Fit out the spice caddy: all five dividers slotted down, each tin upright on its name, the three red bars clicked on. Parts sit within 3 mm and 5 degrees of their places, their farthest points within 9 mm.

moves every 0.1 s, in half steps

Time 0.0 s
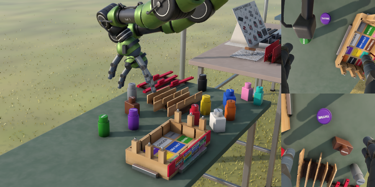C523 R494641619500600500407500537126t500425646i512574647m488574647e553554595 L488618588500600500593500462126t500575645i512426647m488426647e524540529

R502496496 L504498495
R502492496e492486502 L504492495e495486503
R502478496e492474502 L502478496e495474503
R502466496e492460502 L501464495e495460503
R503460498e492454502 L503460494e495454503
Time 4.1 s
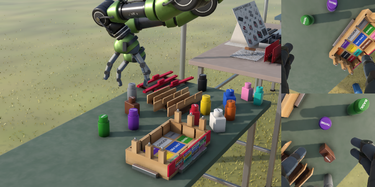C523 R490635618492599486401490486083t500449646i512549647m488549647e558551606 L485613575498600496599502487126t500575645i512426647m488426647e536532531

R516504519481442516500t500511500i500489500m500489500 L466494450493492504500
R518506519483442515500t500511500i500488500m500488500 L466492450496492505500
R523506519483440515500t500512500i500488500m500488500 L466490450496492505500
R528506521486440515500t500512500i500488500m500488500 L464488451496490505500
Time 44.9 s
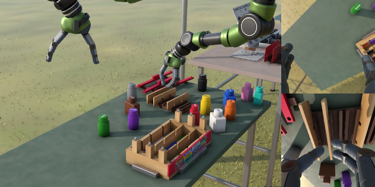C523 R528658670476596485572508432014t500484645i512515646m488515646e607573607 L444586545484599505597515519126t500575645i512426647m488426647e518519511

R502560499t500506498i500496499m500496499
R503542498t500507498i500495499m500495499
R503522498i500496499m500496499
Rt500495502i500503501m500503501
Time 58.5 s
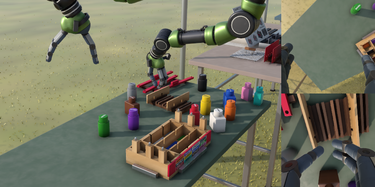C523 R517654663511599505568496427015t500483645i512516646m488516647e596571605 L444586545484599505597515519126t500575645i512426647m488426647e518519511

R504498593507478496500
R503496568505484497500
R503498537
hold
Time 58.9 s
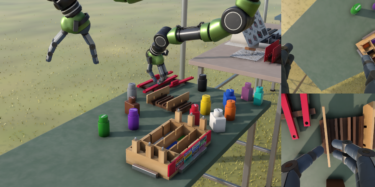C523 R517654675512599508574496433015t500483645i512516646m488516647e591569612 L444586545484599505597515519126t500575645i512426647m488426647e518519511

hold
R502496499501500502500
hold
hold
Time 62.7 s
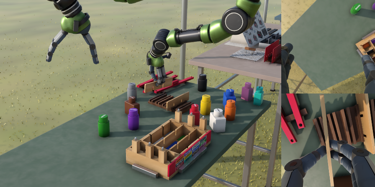C523 R518654670510599507555500416000t500491645i512508647m488508646e591569610 L444586545484599505597515519126t500575645i512426647m488426647e519519511

R505430425502580511500
R505446418500584512500
R507460417498584513500
R505468418496582514500
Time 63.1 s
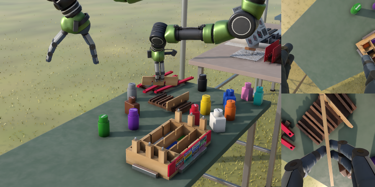C523 R518645656505600503508502400000t500491645i512508647m488508646e595571604 L444586545484599505597515519126t500575645i512426647m488426647e518519511

R506474420495582515500
R507480422492582514500
R507482422489582516500
R508486423487580517500
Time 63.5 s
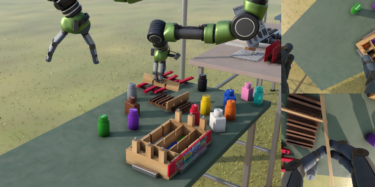C523 R519641643495600498460496408000t500491645i512508647m488508646e596572600 L444586545484599505597515519126t500575645i512426647m488426647e518519511

R507488424485580518500
R508490426484578516500
R507492429482578517500
R509494428480578517500
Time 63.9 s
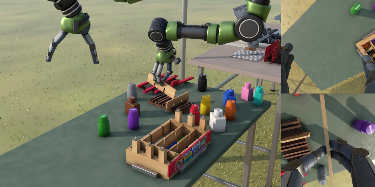C523 R519640630482598494424482437000t500491645i512508647m488508646e599573598 L444586545484599505597515519126t500575645i512426647m488426647e518519511

R510496429478578518500
R507496429476578519500
R508496430474576515500
R508496430473576513500
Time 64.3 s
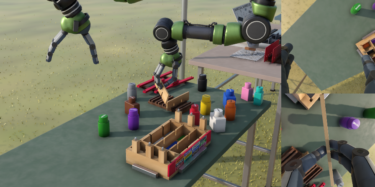C523 R520639618468595492407468481000t500491645i512508647m488508646e605574596 L444586545484599505597515519126t500575645i512426647m488426647e518519511

R508496430471576510500
R507498429470578508500
R505498430470578504500
R505498430469578499500
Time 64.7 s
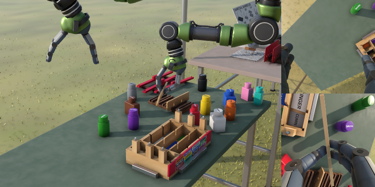C523 R521639607462592493410464524000t500491645i512508647m488508646e611575595 L444586545484599505597515519126t500575645i512426647m488426647e518519511

R504500428471578494500
R506500427473578493500
R505498425474578492500
R507498424476578491500
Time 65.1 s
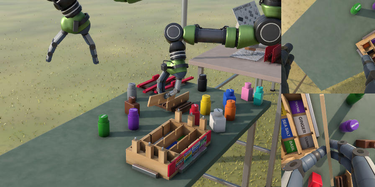C523 R521639593463593497435476572000t500491645i512508647m488508646e615575593 L444586545484599505597515519126t500575645i512426647m488426647e518519511

R506498423478578490500
R506500423480580489500
R504500419482580490500
R506504415486580488500
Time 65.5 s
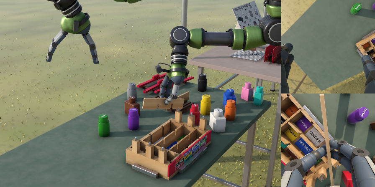C523 R522639581468595502469488594000t500491645i512508647m488508646e621575593 L444586545484599505597515519126t500575645i512426647m488426647e518519511

R504506412487580486500t500519490m500483491
R506510411490582487500
R505516406493582488500
R506524404495580487500
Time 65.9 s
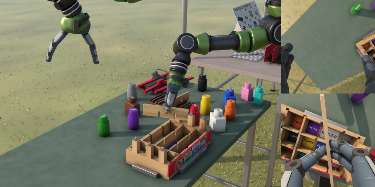C523 R523641566479597510516494598000t500491645i512508647m488508646e622575593 L444586545484599505597515519126t500575645i512426647m488426647e518519511

R505540409497576488500
R505554421499568487500
R503558445499550491500
R502554471500532496500
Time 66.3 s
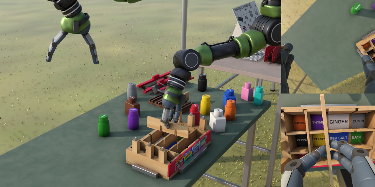C523 R523651552493599516556491583000t500491645i512508647m488508646e616575591 L444586545484599505597515519126t500575645i512426647m488426647e518519511

R503536489
R503516498500506500500
hold
hold
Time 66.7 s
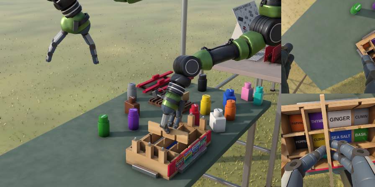C523 R523654551494599516559491580000t500491645i512508647m488508646e614575590 L444586545484599505597515519126t500575645i512426647m488426647e518519511

hold
hold
hold
R501500502
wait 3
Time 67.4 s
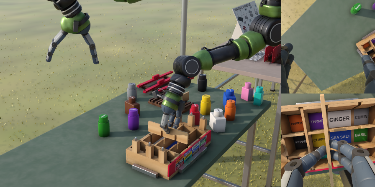C523 R524654551494599516559491580000t500491645i512508647m488508646e614575590 L444586545484599505597515519126t500575645i512426647m488426647e518519511

R507502508499500498500
R513504514498500497500
R511510515
R505512509498500497500
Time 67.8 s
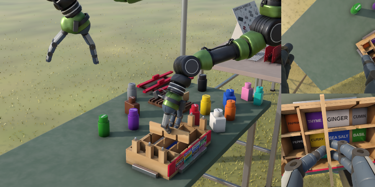C523 R525655553496599515559490580000t500491645i512508647m488508646e615575591 L444586545484599505597515519126t500575645i512426647m488426647e518519511

R502514503498500497500
R500512500496500498500
R500510500
R503510501499500498500
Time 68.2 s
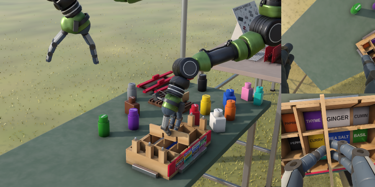C523 R525658553497599513559491580000t500491645i512508647m488508646e614575590 L444586545484599505597515519126t500575645i512426647m488426647e518519511

R501508502500500500500
R498506501501500502500
R500506500503500505500
R503508501
